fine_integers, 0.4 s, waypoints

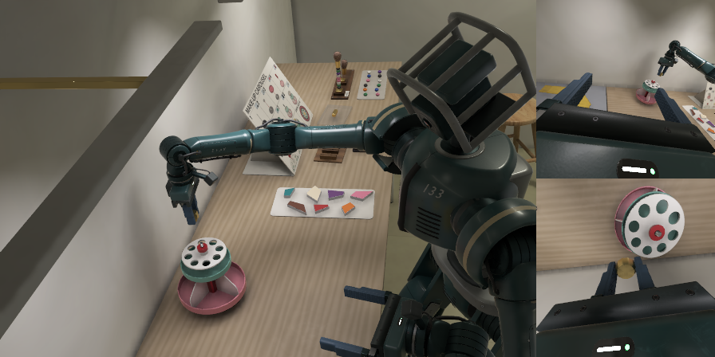R 601 -327 233, -2 1 -100, 38 92 0, 31. L 410 262 394, 75 -66 -7, -66 -75 0, 110. Base. Camera 619 872 1171, -16 -79 -59, -95 28 -12
60129,-32706,23323,-6108,-30645,-46,3084,41041,26206,39357,18691,-7127,17438,11000,0,0,0

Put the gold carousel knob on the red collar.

63382,-26083,22849,-2301,-31242,-125,38,41026,26213,39361,18682,-7131,17437,11000,2,-1,-1
